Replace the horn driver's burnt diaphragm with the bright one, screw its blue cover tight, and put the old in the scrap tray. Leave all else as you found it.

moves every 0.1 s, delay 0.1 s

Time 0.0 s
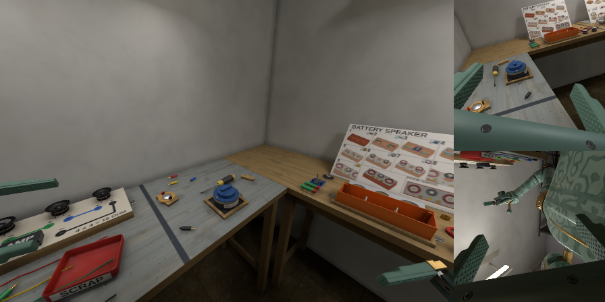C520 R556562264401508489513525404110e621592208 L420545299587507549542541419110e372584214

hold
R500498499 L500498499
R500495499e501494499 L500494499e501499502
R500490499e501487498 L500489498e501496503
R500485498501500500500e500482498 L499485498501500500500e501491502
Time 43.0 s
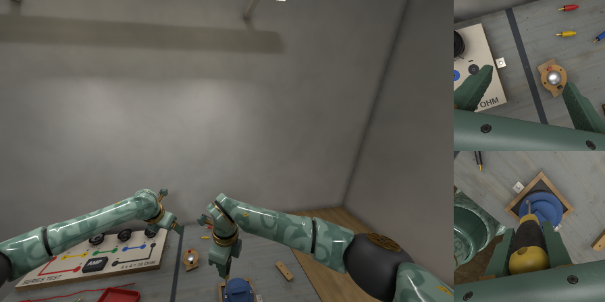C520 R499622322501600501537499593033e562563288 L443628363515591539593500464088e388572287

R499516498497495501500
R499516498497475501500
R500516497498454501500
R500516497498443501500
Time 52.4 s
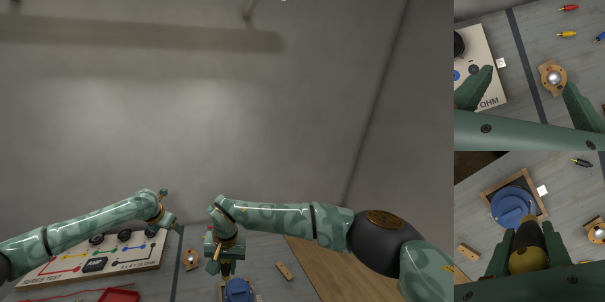C520 R499623321501600500400501496033e561552289 L443628363515591539593500464088e388572286

R500502501501441500500
R500502501501440500500
R500502501501440500500
R499502501501439500500
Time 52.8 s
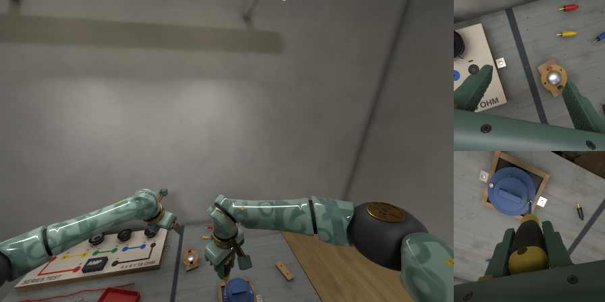C520 R499623321501600500440501420033e560548289 L443628363515591539593500464088e388572286

R499502501501441500500
R499502501500441500500
R499502501500440500500
R500502500500439501500
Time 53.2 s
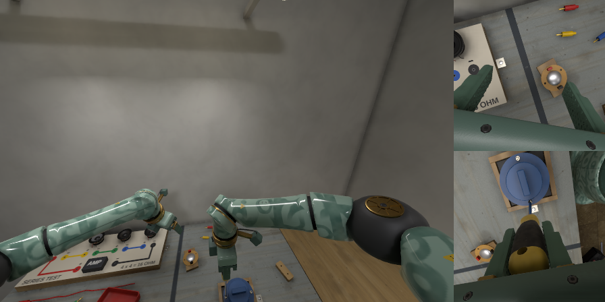C520 R499623321501600500524500403033e559544289 L443628363515591539593500464088e388572286

R500502500500440501500
R499502500500440500500
R499502500500440500500
R499502500500440500500
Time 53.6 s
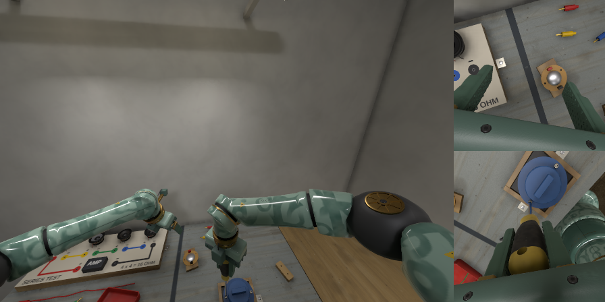C520 R499622321500600500590500457033e558542289 L443628363515591539593500464088e388572286

R500502500500445500500
R500502499500465500500
R500502500500487500500
hold
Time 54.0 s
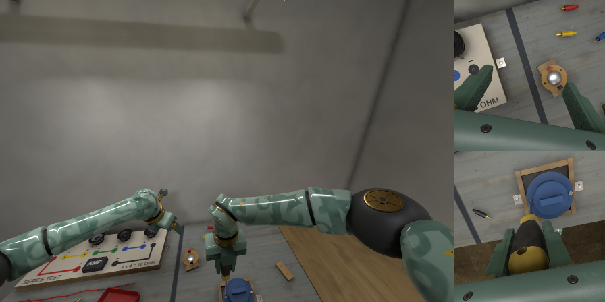C520 R499622321499600499598501520033e558541289 L443628363515591539593500464088e388572286

hold
R500500499
R500498499500504500500
R501498500500525500500
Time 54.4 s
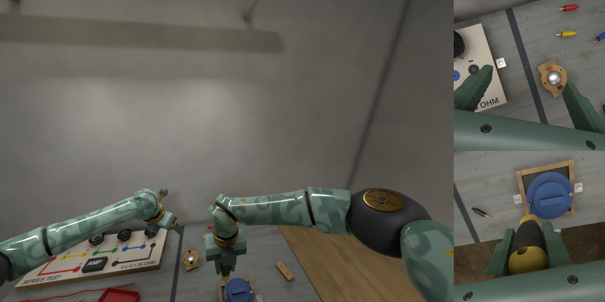C520 R499622321499600499598501518033e558541289 L443628363515591539593500464088e388572286

R501498500500547500500e504505500
R500499499501557500500
R500500499501559500500
R500500499501558501500
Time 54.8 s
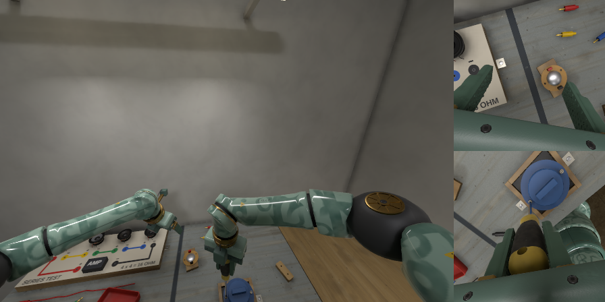C520 R499622321500600500583500444033e559543289 L443628363515591539593500464088e388572286

R501499500501559501500
R501499500501559501500
R500500499500559501500
R500500499500559501500
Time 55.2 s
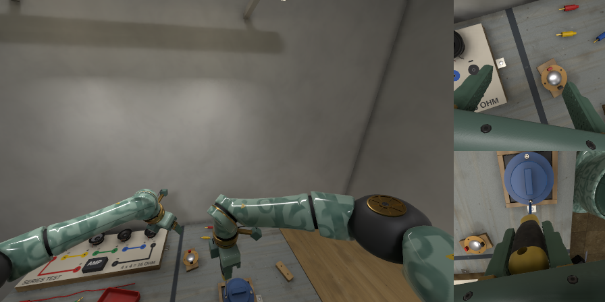C520 R499622321500600501519501402033e560544289 L443628363515591539593500464088e388572286

R500500499501559501500
R500500499501560501500
R499500500501560501500
R499500500501558501500e502511500
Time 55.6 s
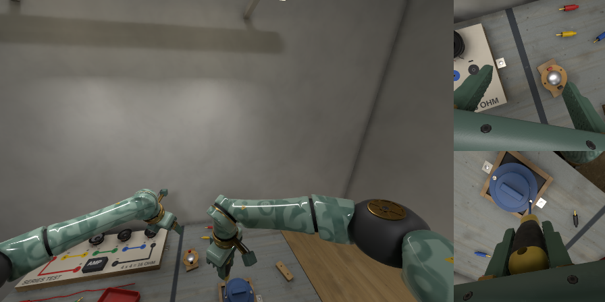C520 R499622321501600501427501431033e560547289 L443628363515591539593500464088e388572286

R499500500501559501500
R500500500501560501500
R500500500501558501500
R500500500501559501500
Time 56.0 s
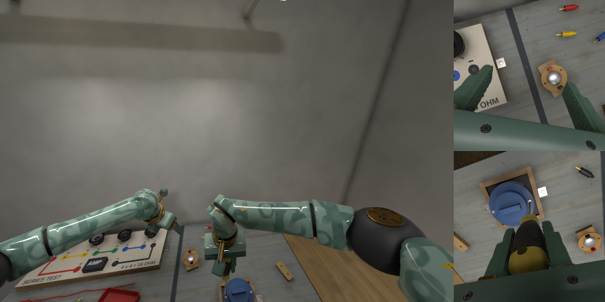C520 R499622321501600500401501513033e561551289 L443628363515591539593500464088e388572286

R500500500500559500500
R500500500500559500500
R500501500500559500500
R500500500501559500500
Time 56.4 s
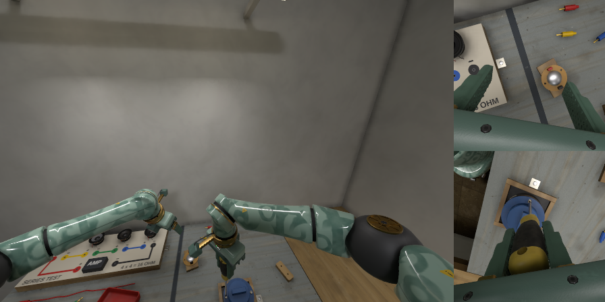C520 R499622321501600499447501585033e561555289 L443628363515591539593500464088e388572286

R501500500501559500500
R501501500500559500500
R500503500500551500500
R500503499501510500500
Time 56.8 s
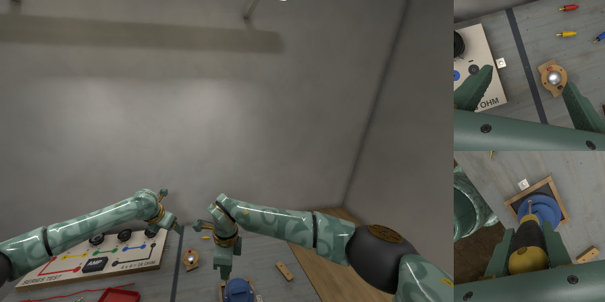C520 R499622321500600499529501596033e562560288 L443628363515591539593500464088e388572286

R500503499501465500500e499498501
R500504500500444499500
R500503500500440499500
R501502500500439499500
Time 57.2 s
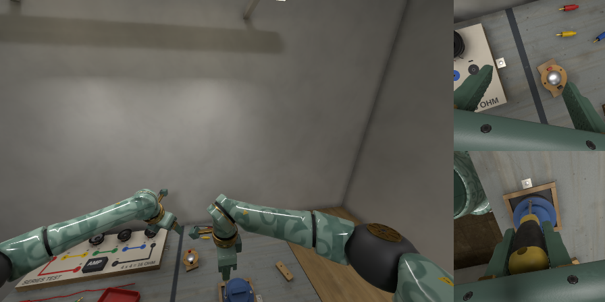C520 R498623321500600499475501597033e562558289 L443628363515591539593500464088e388572286

R501502500501439499500
R501502500501440500500
R501502500501440500500
R500502500501440499500
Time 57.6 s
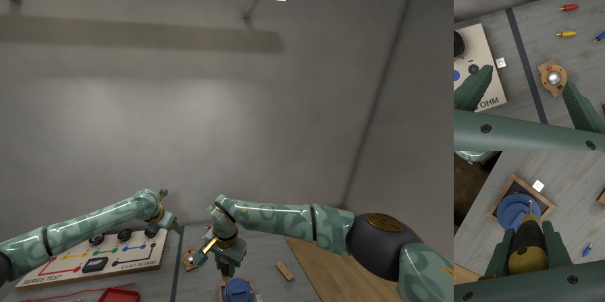C520 R499623321500600499405501531033e561552289 L443628363515591539593500464088e388572286

R500502501501440499500
R500502501501439500500
R500502501501440500500
R500502501501440500500
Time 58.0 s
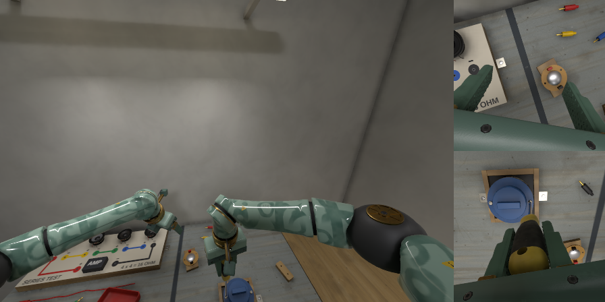C520 R499623321501600500416501445033e560548289 L443628363515591539593500464088e388572286

R500502501501440500500
R499502501501439500500
R499502501501439500500
R499502501501440500500
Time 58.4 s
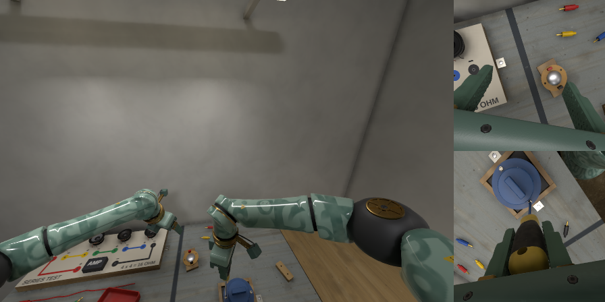C520 R499623321500600500490500400033e559545289 L443628363515591539593500464088e388572286

R499502500501440501500e500500501
R499502500501440501500
R499502501500440500500
R499502500500440500500
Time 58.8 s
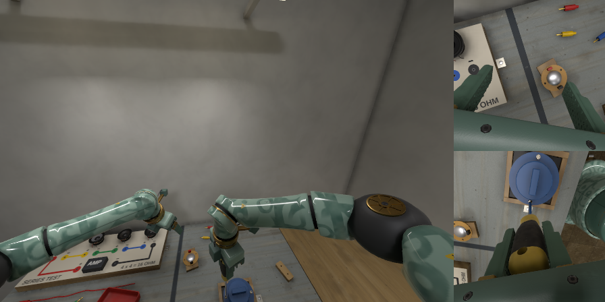C520 R499623321500600500571500430033e559543289 L443628363515591539593500464088e388572286

R499502500500440500500
R500502500500440500500
R500502500500443500500
R500502499501464500500
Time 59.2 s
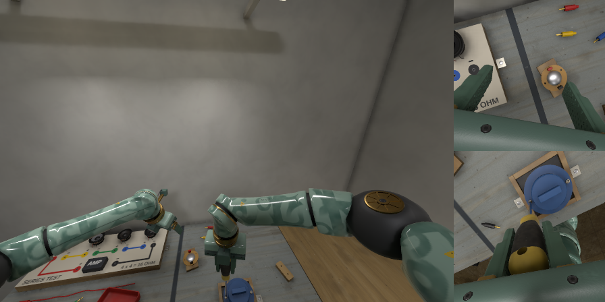C520 R499623321499600499600501508033e558542289 L443628363515591539593500464088e388572286

hold
R500502500500497500500
hold
hold
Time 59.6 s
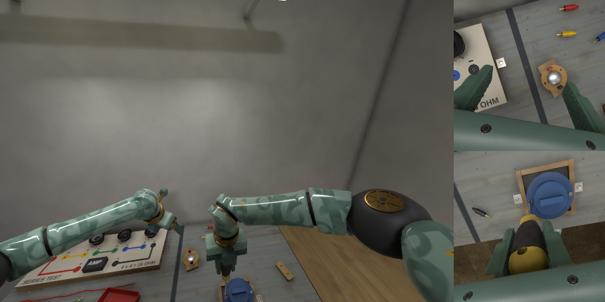C520 R499623321499600499598501520033e558541289 L443628363515591539593500464088e388572286

R500500500
R500498500501503500500
R500498500501524500500
R500498500500547500500
R500499500501557500500
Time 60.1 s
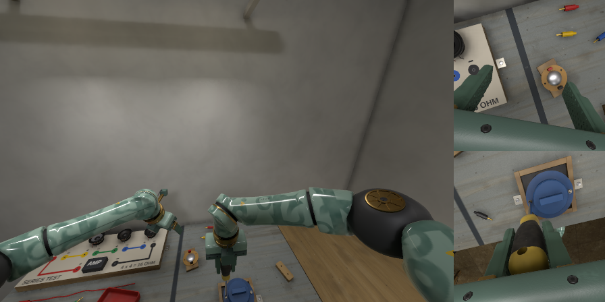C520 R499622321499600500600501495033e558541289 L443628363515591539593500464088e388572286

R500499499501559501500
R501500499500558501500
R500500499500559501500e505508500
R500500500500560501500
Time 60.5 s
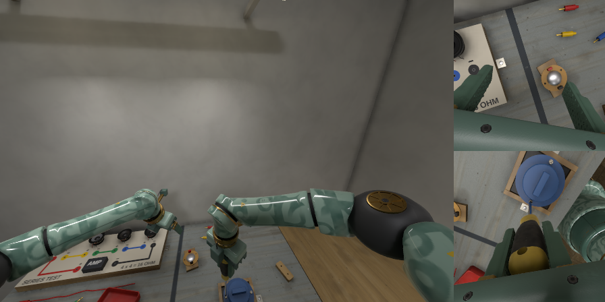C520 R499622321500600501560501420033e559543289 L443628363515591539593500464088e388572286

R500500499501560501500
R500499499501559501500
R500500499501559501500
R500500500500558501500
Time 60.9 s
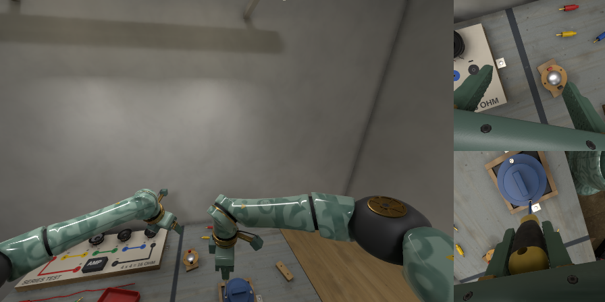C520 R499622321500600501485501401033e560545289 L443628363515591539593500464088e388572286

R499500500500558501500
R499500499501559501500
R499500499501559501500
R500500500501559501500
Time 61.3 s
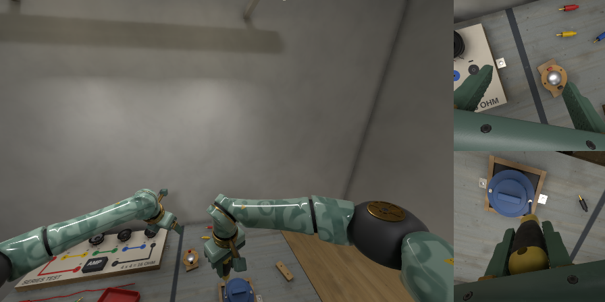C520 R499622321501600501414501448033e560547289 L443628363515591539593500464088e388572286

R500500500500559501500
R500500500500560501500
R500500500500559500500e502513499
R500500500500559500500
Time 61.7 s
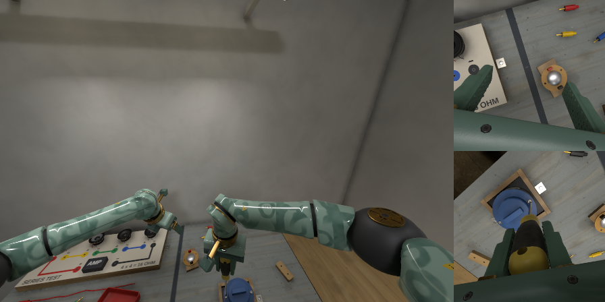C520 R499622321501600500411501545033e561553289 L443628363515591539593500464088e388572286

R500500500501558500500
R500500500501559500500
R500500500500559500500
R500501500500559500500
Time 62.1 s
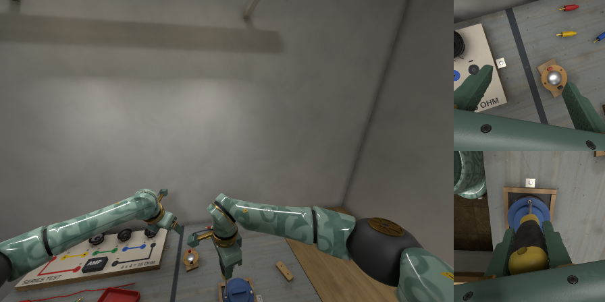C520 R499622321500600499479501598033e562557289 L443628363515591539593500464088e388572286

R500502500500551500500
R500503500500510500500
R501503499500466500500
R500504499501444500500
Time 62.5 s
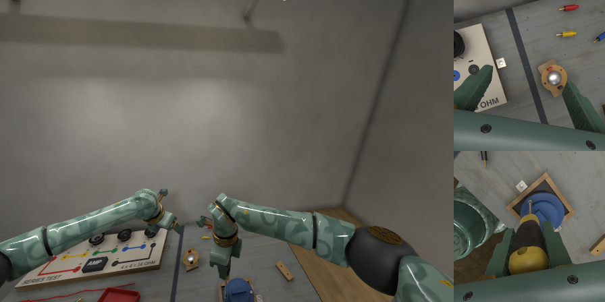C520 R499622321500600499517501598033e562558289 L443628363515591539593500464088e388572286

R500504499501440499500
R500502500501439499500
R501502500500440499500
R501502500501440499500
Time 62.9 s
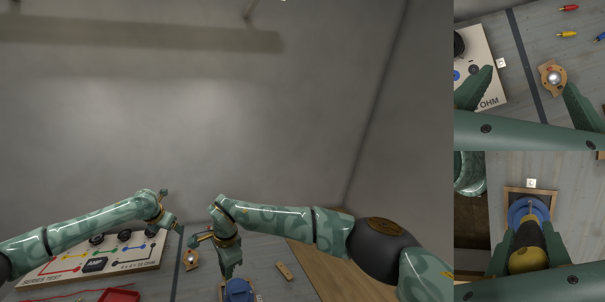C520 R499622321500600499435501576033e561553289 L443628363515591539593500464088e388572286

R501502500501440500500
R501502501501439500500
R500502501501439500500
R500502501501439499500
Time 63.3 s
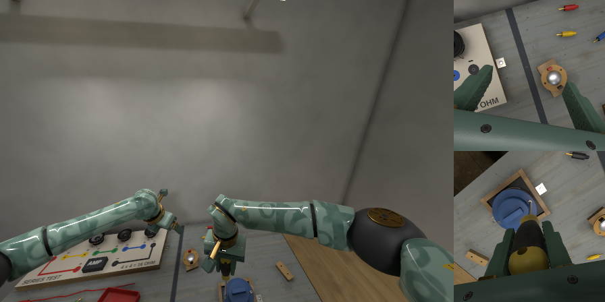C520 R499622321500600499400501509033e561550289 L443628363515591539593500464088e388572286

R500502501501439500500
R500502501501440500500
R500502501501440500500
R499502501501439500500
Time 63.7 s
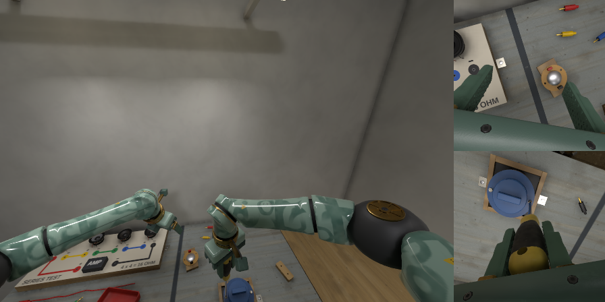C520 R499622321501600500438500421033e560546289 L443628363515591539593500464088e388572286

R499502501501439500500
R499502501501440500500
R500502500501440501500
R500502500501439501500e501501501
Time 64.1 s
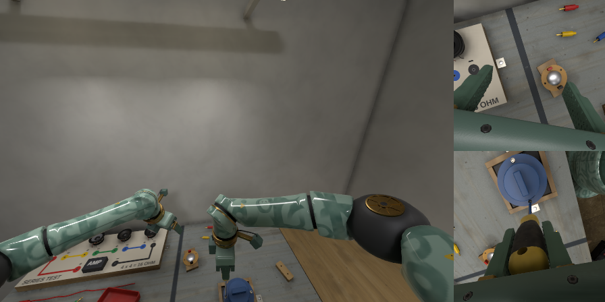C520 R499622321500600500511500401033e559543289 L443628363515591539593500464088e388572286

R499502501500439500500
R499502501500439500500
R499502500500440500500
R499502499501439500500
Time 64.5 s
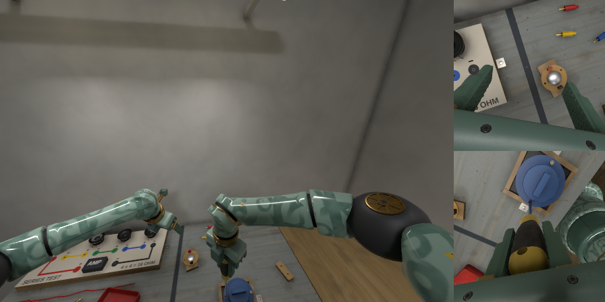C520 R499622321499600500590500456033e559542289 L443628363515591539593500464088e388572286

R500502499501444500500
R500502500500464500500
R500502500500486500500
hold
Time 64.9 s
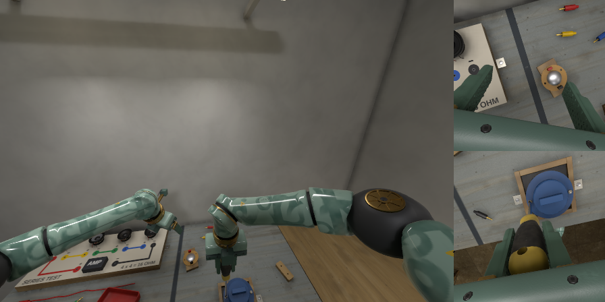C520 R499622321499600500598501518033e558541289 L443628363515591539593500464088e388572286

hold
R500500500
R500498500500503500500
R500498500500524500500
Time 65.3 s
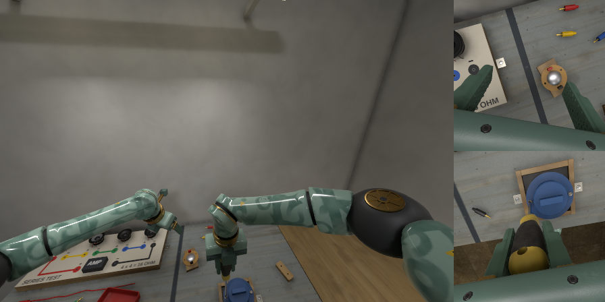C520 R499622321499600500598501519033e558541289 L443628363515591539593500464088e388572286

R500498500501546500500
R500499499501556501500
R501500499500559501500
R500500500500559501500
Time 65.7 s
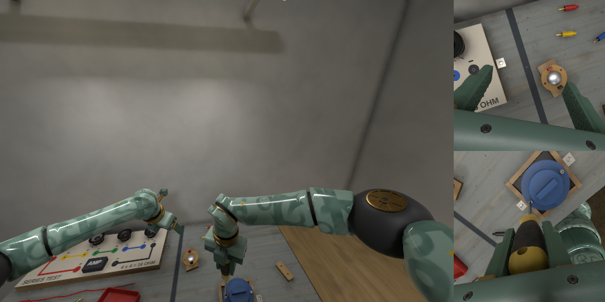C520 R499622321499600501588501453033e559541289 L443628363515591539593500464088e388572286

R500499500500559501500
R500499499501559501500
R500500499501559501500e505507500
R500500500500559501500
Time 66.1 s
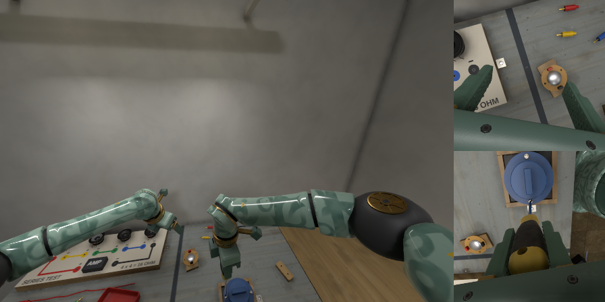C520 R499622321500600501520501402033e559542289 L443628363515591539593500464088e388572286

R500500500500560501500
R500500499501560501500
R500500499501558501500
R500500500501558501500
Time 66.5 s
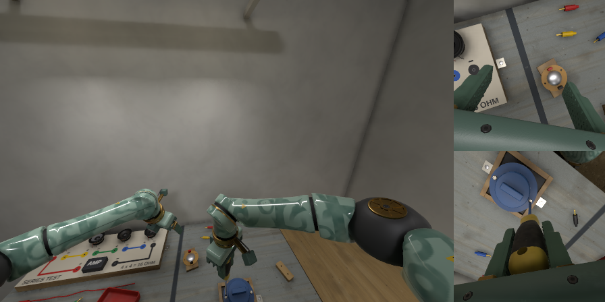C520 R499622321501600501435501424033e560545289 L443628363515591539593500464088e388572286

R499500500500558501500
R499500500500559500500
R500500499501560500500
R500500499501560500500e501512500
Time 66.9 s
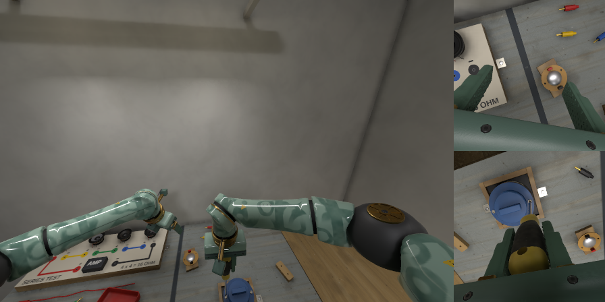C520 R499622321501600500401501513033e561549289 L443628363515591539593500464088e388572286

R500500500500558500500
R500500500500559501500
R500500500501559501500
R500500500500558500500
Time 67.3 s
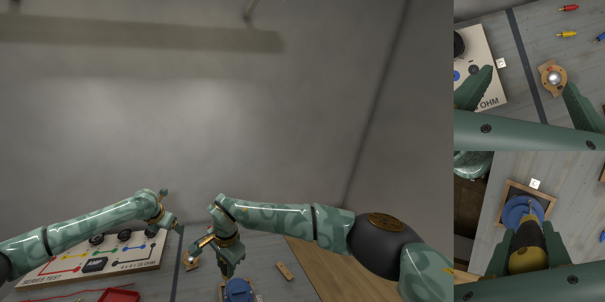C520 R499622321500600499447501585033e562554289 L443628363515591539593500464088e388572286

R500500500500559500500
R500501500500559500500
R500502500500551500500
R500503500500511500500
